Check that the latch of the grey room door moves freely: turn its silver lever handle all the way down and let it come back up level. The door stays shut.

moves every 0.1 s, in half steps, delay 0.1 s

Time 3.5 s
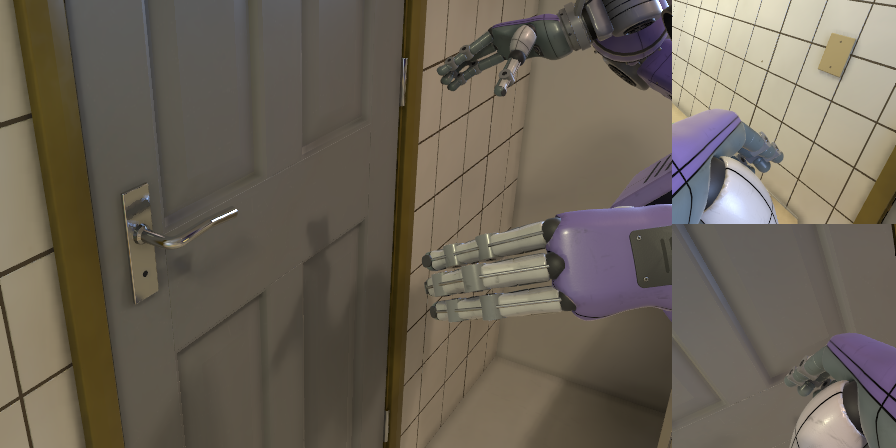C526 R548575515431558456449505586096t515488623i521606624m504606625r487607622e627579573 L531568372450554568585519548096t515512623i521394624m504394625r487393622e600619346

hold
Lt507496501i500497499m500499500
Lt537474501i501491496m500491499r500496499
Lt558443487i503475486m500478495r499487495
Lt549418467i505470479m500461483r497472485
Lt509413453i504473478m500465479r496470480
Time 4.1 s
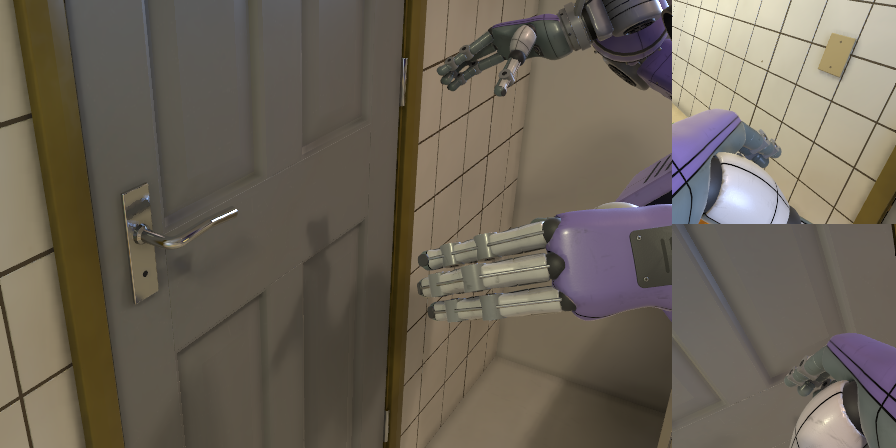C526 R548575515431558456449505586096t515488623i521606624m504606625r487607622e627579573 L531568372450554568585519548082t566474619i523378616m504377623r487384618e600619346

Lt485440464i503484485r496479484
Lt480470481m501491491r498490491
Lt487488492r499495495
hold
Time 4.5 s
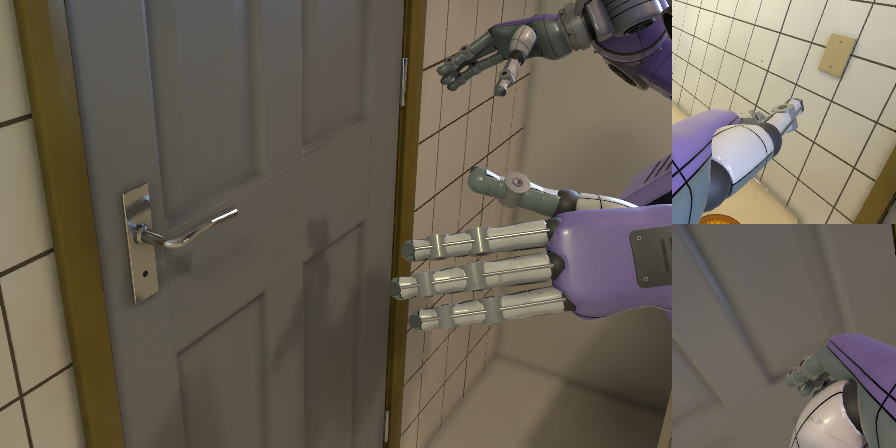C526 R548575515431558456449505586096t515488623i521606624m504606625r487607622e627579573 L531568372450554568585519548033t561400576i527357598m504347602r483357599e600619346

L495504509497504501500t496497498i500499498
L487508525492508502500t498499500
L473516554484516505500
L459528585475526509500i500500499
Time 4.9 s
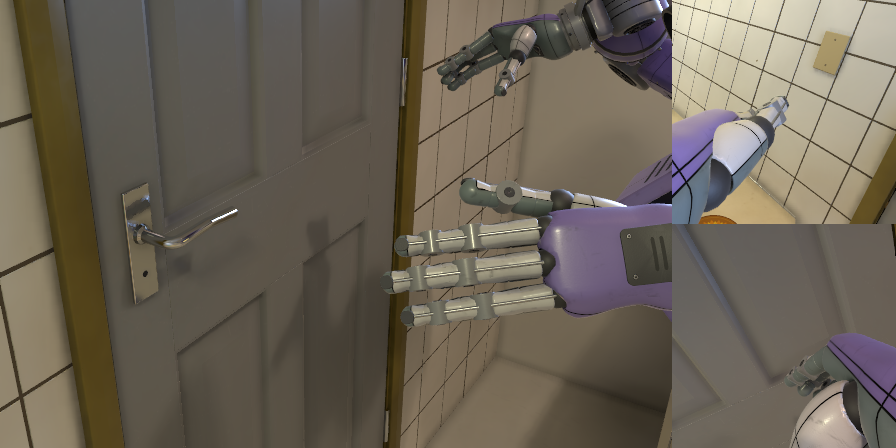C526 R548575515431558456449505586096t515488623i521606624m504606625r487607622e627579573 L530569375451555568587521546029t556396574i527358599m505346602r482355597e599619346

L450534605469532511500i500500499
L449536611467534511500
L450534614465534510500i500499499
L450536616465536510500i501496495
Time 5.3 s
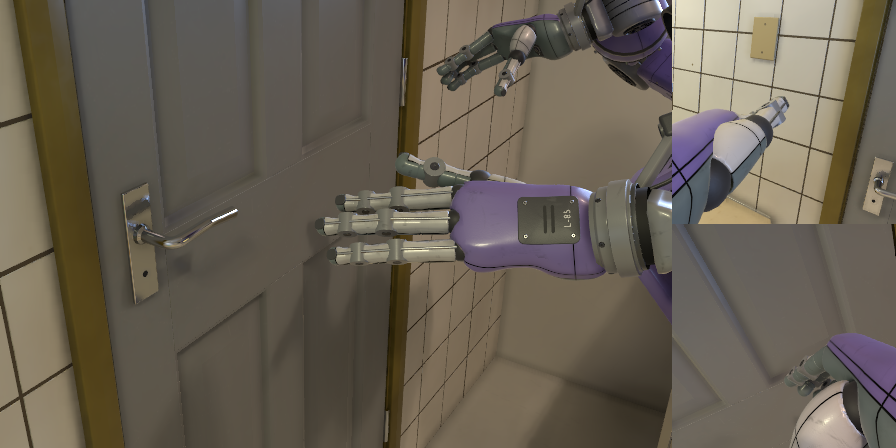C526 R548575515431558456450505586096t515488623i521606624m504606625r487607622e627579573 L521576395461566564592534520027t556396574i526361602m505346602r482355597e592618345

L451534612467534511500
L451534612468534512500
L450536614469534511500i500497496
L448538613467534511500
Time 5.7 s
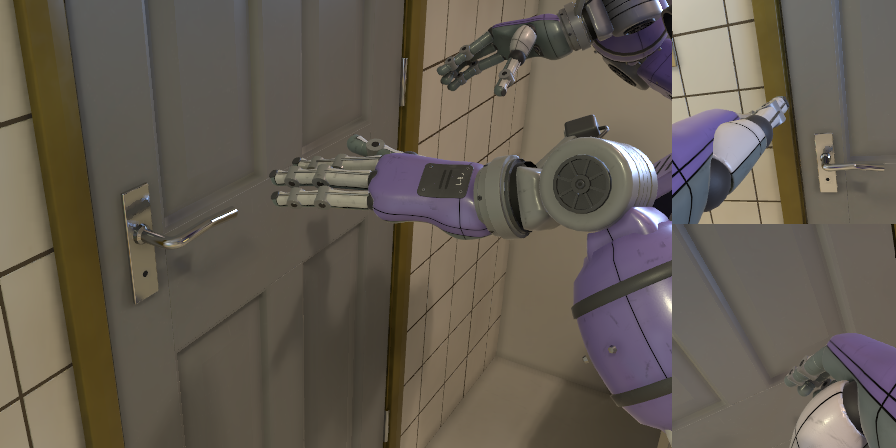C526 R548575515431558457450505586096t515488623i521606624m504606625r487607622e627579573 L510585422472580553589542483028t556396574i527360601m505346602r482355597e574604343

L446538612467534511500
L444536611467534511500
L442538607468534512500
L441538596471530512500
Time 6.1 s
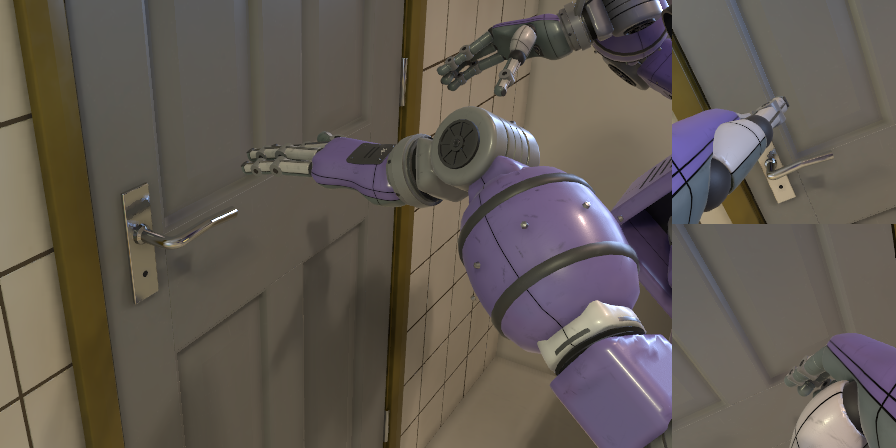C526 R548575515431558457450505586096t515488623i521606624m504606625r487607622e627579573 L499593445478590538577540451028t556396574i526360601m505346602r482355597e552586351

L450532571477524508500
L463520543485516506500
L478510520493508505500
L490504506
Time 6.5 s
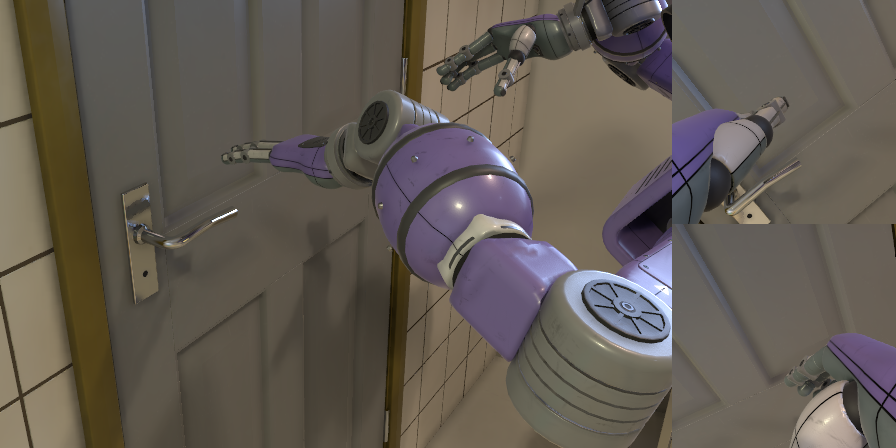C526 R548575515431558456450505586096t515488623i521606624m504606625r487607622e627579573 L490599457479593528567535434028t556396574i526360601m505346602r482355597e543578358

hold
L498500499500500500500
hold
hold
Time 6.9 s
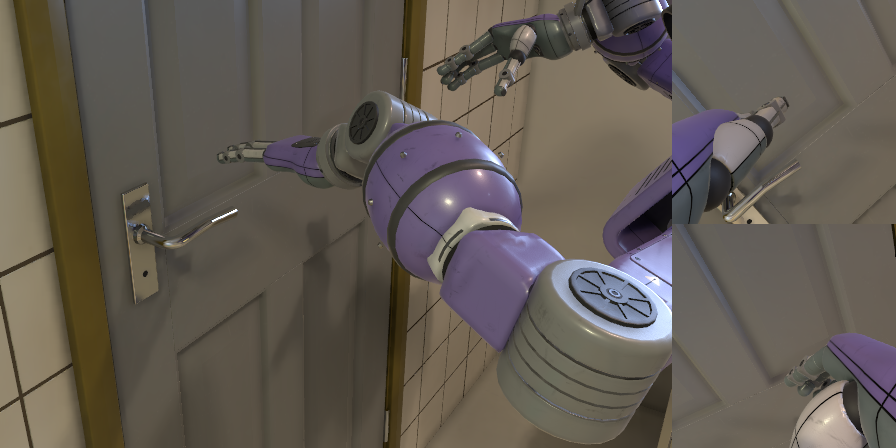C526 R548575515431558456449505586096t515488623i521606624m504606625r487607622e627579573 L489599458478593527565535433028t556396574i526360601m505346602r482355597e542577359

L499500502
L494508503503500504500
L486520508503500506500
L474536513506500510500
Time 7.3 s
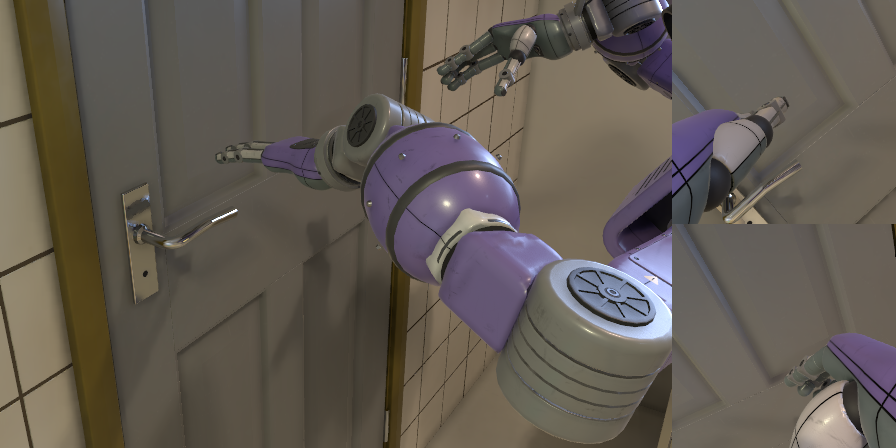C526 R548575515431558456449505586096t515488623i521606624m504606625r487607622e627579573 L487601459475593529564538433028t556396574i526360601m505346602r482355597e542577359

L464548519510500515500
L462554520512500516500
Re501500498 L463556521511498517500e486518513
L467558519511498517500
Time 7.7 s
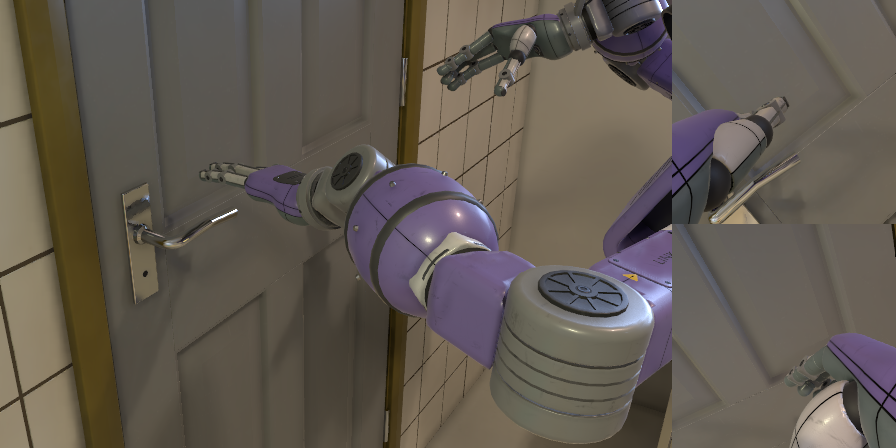C526 R548575515431558456450505586096t515488623i521606624m504606625r487607622e627579573 L480610463467588534561548436028t555396574i526360601m505346602r482355597e540578361

L474560515509500516500
L484550509508502514500
L494538503504500509500
L493534496493500512500
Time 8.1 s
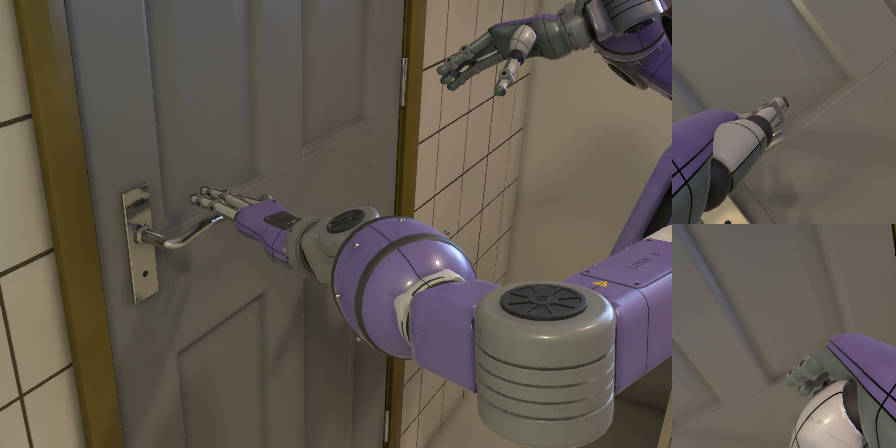C526 R548575515431558456450505586096t515488623i521606624m504606625r487607622e627579573 L475622466458581540555558440028t555396574i526360601m505346602r482355597e537583364

L489534494482500516500
L486534488473500517500
L484532484467500519500i500498497
L483530482466498520500i500498496
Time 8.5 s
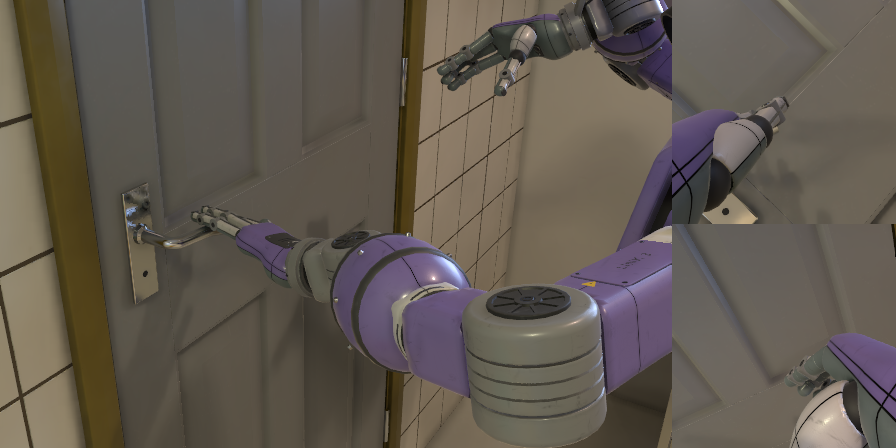C526 R548575515431558456449505586096t515488623i521606624m504606625r487607622e627579573 L472629463448581526547554430029t555396574i527358599m505346602r482354597e536584365

L482530479466498520500i500498496
L481528476466500520500i500498496
L479526472464500519500i500498496
L477522471465498518500i500498495
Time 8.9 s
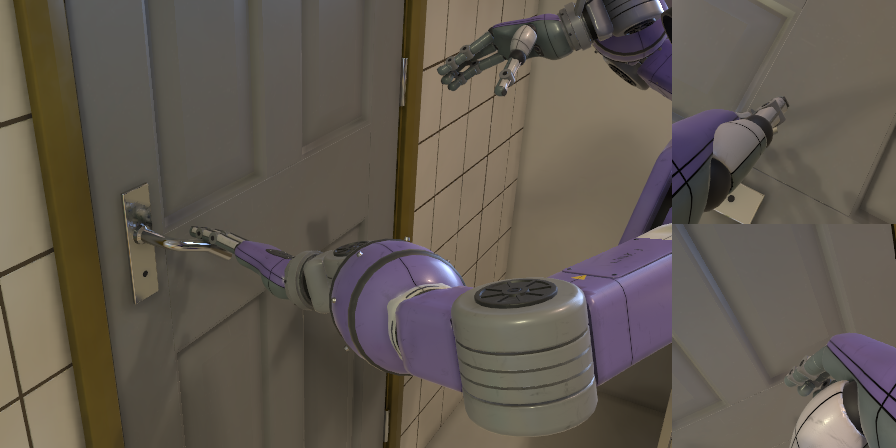C526 R548575515431558456449505586096t515488623i521606624m504606625r487607622e627579573 L468634458435575508539542418029t555396574i527357598m505346602r482353595e534583367

L475520471467498519500
L478516474474498515500r500503504
L484514480482498508500i500500501r500505505
L486514483487496502500i500500502m499502502r501505506
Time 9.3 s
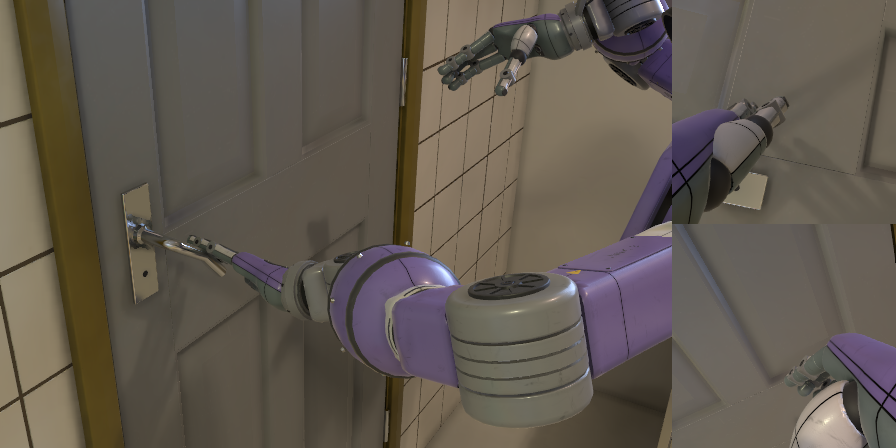C526 R549575515431558456449505586096t515488623i521606624m504606625r487607622e627579573 L465635454426567496534533412031t555396574i527355594m505344599r481350591e534583368

Lm499503504r501506507
Lm500504505
L492516489i500504505m500505506
L493516492499494493500i500504506r502506507
L496514498507494488500i500505506m500506507r502506508
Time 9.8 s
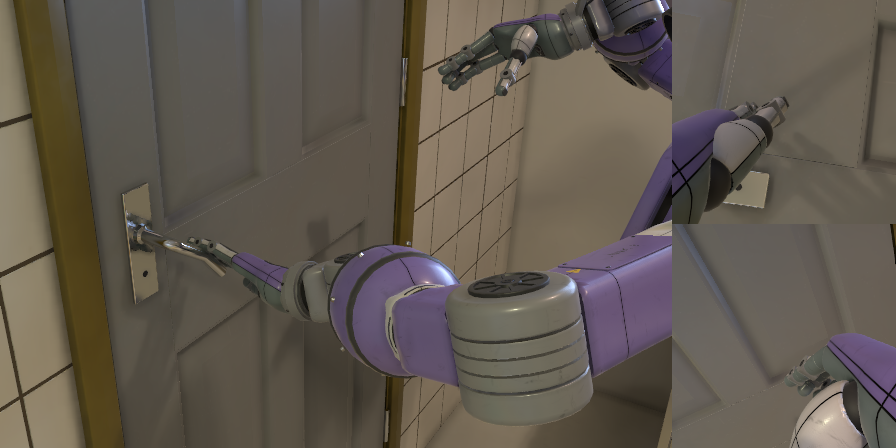C526 R549575515431558456449505586096t515488623i521606624m504606625r487607622e627579573 L465634453425565495533531411032t555396574i527353592m504344599r481352593e533583368

L500510509516494484500i500505507m500506507r502507508
L504502518523496478500i500504505r502507508
L506494526529496477500i500503504r502507509
L508486532532498474500i500502502r502506507
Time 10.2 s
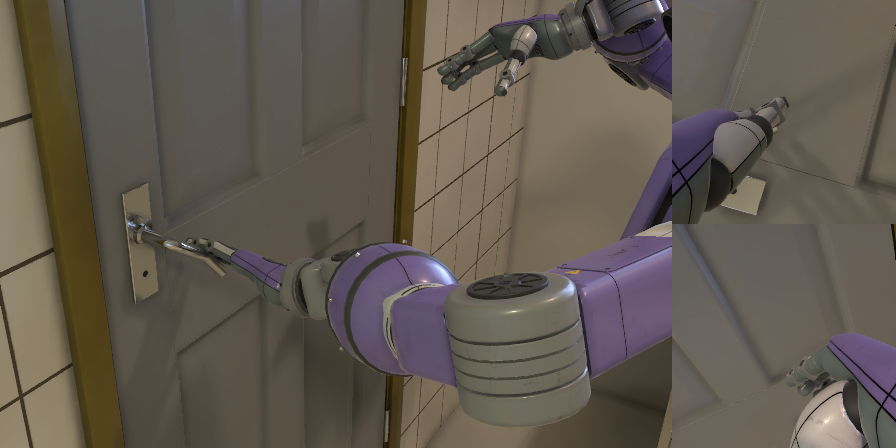C526 R548575515431558456450505586096t515488623i521606624m504606625r487607622e627579573 L466634457433574505539541417027t555396574i527358599m504350606r483357599e533583368

L511482531534498475500i500502501m500498498r501505506
L510478528534498475500i500497496m500497496r501505505
L509478525533500477500i500497496r500504504
L507476520529500480500i500496495m500498498
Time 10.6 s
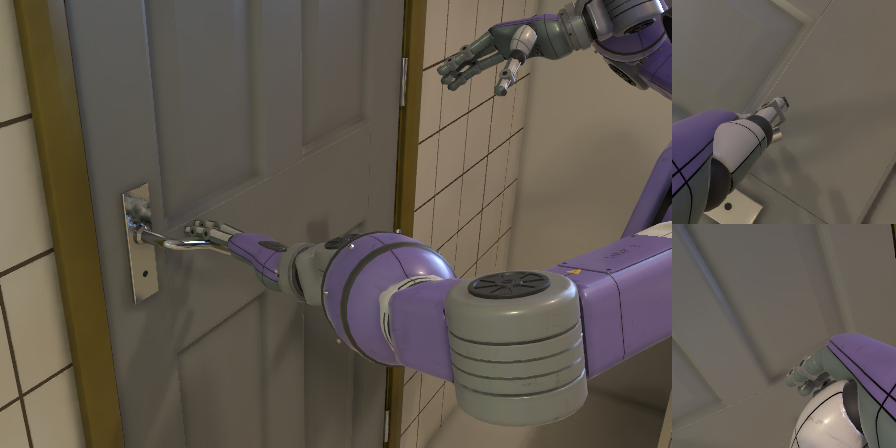C526 R548575515431558456449505586096t515488623i521606624m504606625r487607622e627579573 L469630463444580521545551427027t555396574i527360602m504348603r484360603e533583368

L508480515526500482500i500497496r499502502
L505482512522500485500r499500500
L503484511518500487500r499499499
L502484508517500489500i500497496r499499498
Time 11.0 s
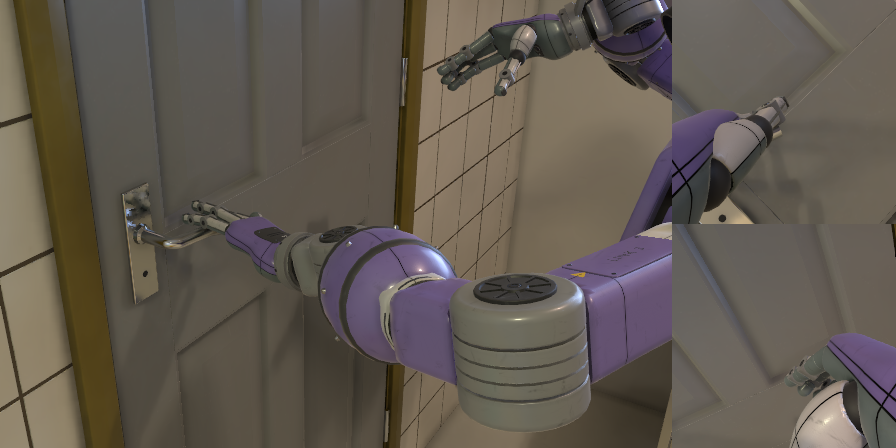C526 R548575515431558456449505586096t515488623i521606624m504606625r487607622e627579573 L471626467454581536552557437028t555396574i527360601m504346602r483361604e534583367

L505482507517500489500i500497496r500498498
L505474503511500492500i500497495r500495495
L511462497i500496495r500495495
L531446480497500496500i500497495
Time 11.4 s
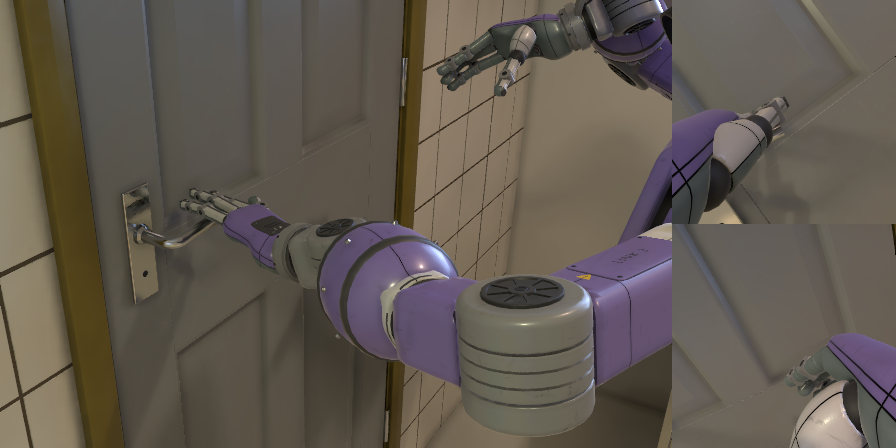C526 R548575515431558456449505586096t515488623i521606624m504606625r487607622e627579573 L472621468458580542555559441028t555396574i526359600m504346602r483357600e535583366

L551436464493498492500
L570438454491500488500i500500499
L579454452490502485500
L584466450488502484500i500500499
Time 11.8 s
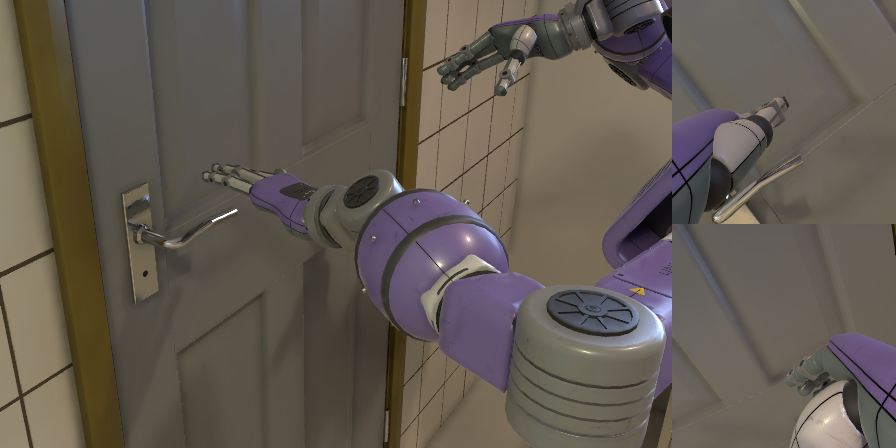C526 R548575515431558456449505586096t515488623i521606624m504606625r487607622e627579573 L486608459464585538560552439028t555396574i526360601m504346602r482355598e545582356

L585474448486500483500i500500499
L587482445486500483500i501496495
L583488447488502484500e549536472
L562494461491502488500
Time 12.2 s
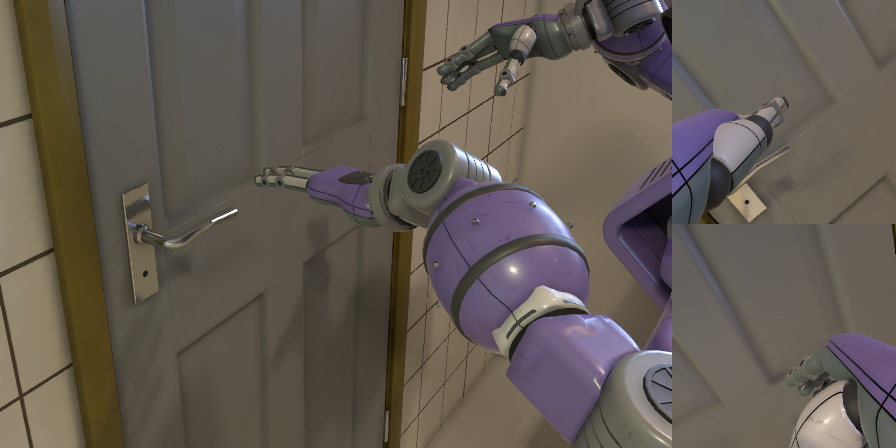C526 R548575515431558456449505586096t515488623i521606624m504606625r487607622e627579573 L502604449473591531564541435027t555396574i526361602m504346602r482355598e553589350

L539498474493500492500
L518500487
L505500496497500496500
hold
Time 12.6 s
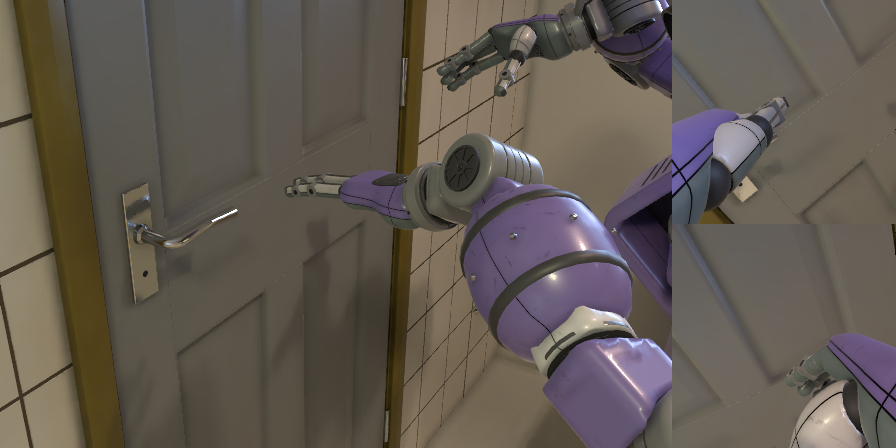C526 R548575515431558456449505586096t515488623i521606624m504606625r487607622e627579573 L510604444477593528565536433028t555396574i526360601m504346602r482355598e559593347

hold
L500500500
hold
hold
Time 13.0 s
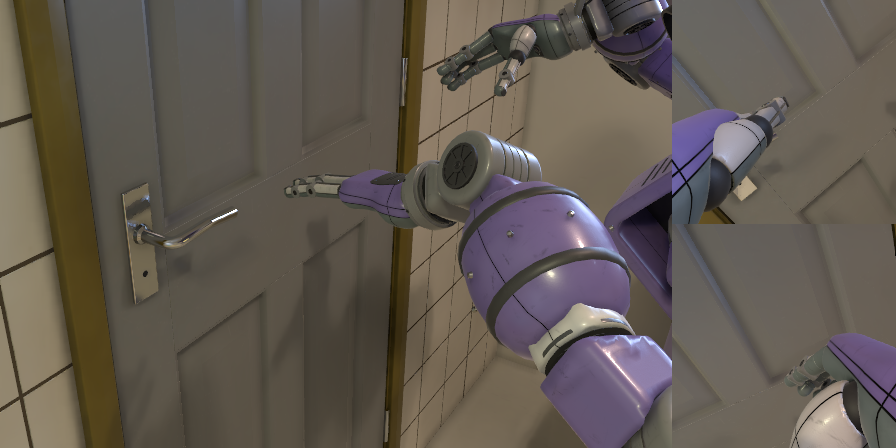C526 R548575515431558456449505586096t515488623i521606624m504606625r487607622e627579573 L509604444478594527565535433028t555396574i526360601m504346602r482355598e559593347

hold
hold
hold
hold
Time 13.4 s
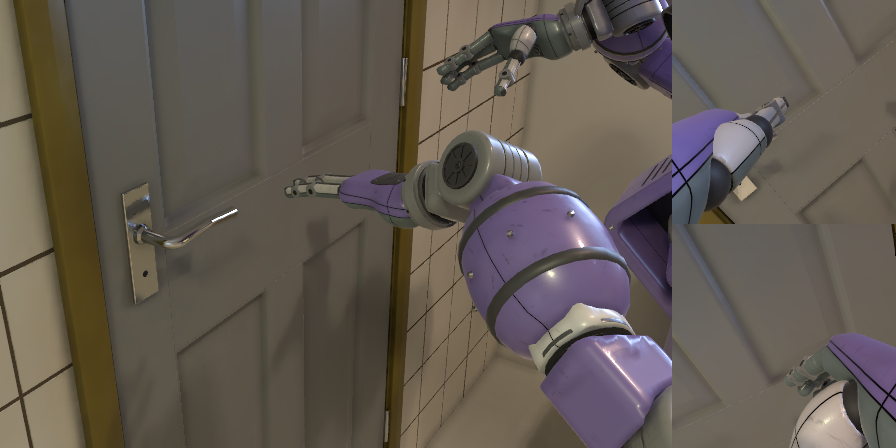C526 R548575515431558456449505586096t515488623i521606624m504606625r487607622e627579573 L509604444478594527565535433028t555396574i526360601m504346602r482355598e559593347

done
